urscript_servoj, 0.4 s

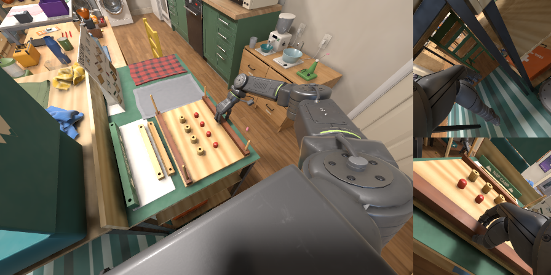R joints 63 52 -83 57 126 -72 -98, 515 -338 858, -4 4 -100, 2 100 4, 20, tips 14 23 104, 20 55 106, 6 56 105, -9 36 47, -18 35 43. L joints -64 54 -13 117 -49 -29 97, 141 320 716, 0 0 -100, -100 0 0, 81, tips 13 10 103, 18 -89 104, 3 -90 105, -11 -90 102, -24 -88 86. Torso joints 767. Base. Camera 115 -34 1431, 50 -26 -83, -47 -88 0
servoj([1.1010, 0.9124, -1.4566, 0.9939, 2.1957, -1.2498, -1.7154]) # right
rq_move(191) # right
set_thumb([0.014, 0.023, 0.104]) # right
set_index([0.020, 0.055, 0.106]) # right
set_middle([0.006, 0.056, 0.105]) # right
set_ring([-0.009, 0.036, 0.047]) # right
set_little([-0.018, 0.035, 0.043]) # right
servoj([-1.1202, 0.9396, -0.2224, 2.0429, -0.8575, -0.5094, 1.6928]) # left
rq_move(0) # left
set_thumb([0.013, 0.010, 0.103]) # left
set_index([0.018, -0.089, 0.104]) # left
set_middle([0.003, -0.090, 0.105]) # left
set_ring([-0.011, -0.090, 0.102]) # left
set_little([-0.024, -0.088, 0.086]) # left
set_torso([0.767])
set_base([0.000, 0.000, 0.0000])

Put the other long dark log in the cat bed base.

servoj([1.0991, 0.9151, -1.4563, 0.9970, 2.1956, -1.2471, -1.7140]) # right
rq_move(172) # right
set_thumb([0.014, 0.019, 0.104]) # right
set_index([0.020, 0.058, 0.106]) # right
set_middle([0.006, 0.059, 0.105]) # right
set_ring([-0.009, 0.036, 0.046]) # right
set_base([0.000, 0.000, -0.0001])
